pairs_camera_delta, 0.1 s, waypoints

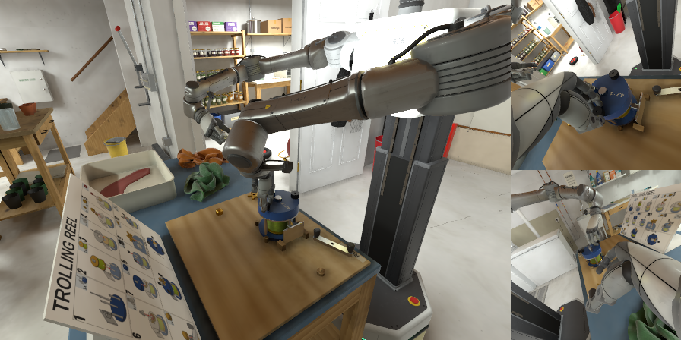R -83 -124 939, 84 51 18, -6 43 -90, 21, tips 15 24 122, 17 77 124, 7 47 80, -11 43 71. L 27 91 664, 4 90 43, -21 43 -88, 18, tips 16 -34 134, 26 -68 135, 7 -68 135, -11 -44 67. Base. Camera 498, -4 -90 -43

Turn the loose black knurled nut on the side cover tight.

R: position x=-1 y=+0 z=+1 rotation rx=-0.3 ry=+0.0 rz=+0.1 thumb thumb_x=+0 thumb_y=+0 thumb_z=+0 index index_x=+0 index_y=+0 index_z=+0 middle middle_x=+0 middle_y=+0 middle_z=+0 ring ring_x=+0 ring_y=+1 ring_z=+0 | L: position x=-1 y=+0 z=+0 rotation rx=+1.2 ry=+30.0 rz=+13.9 grip=-14 thumb thumb_x=+1 thumb_y=-12 thumb_z=-3 index index_x=-1 index_y=+6 index_z=-2 middle middle_x=+0 middle_y=+6 middle_z=-2 ring ring_x=+0 ring_y=+0 ring_z=-4 | base forward=+0 left=+0 turn_left=+0.0
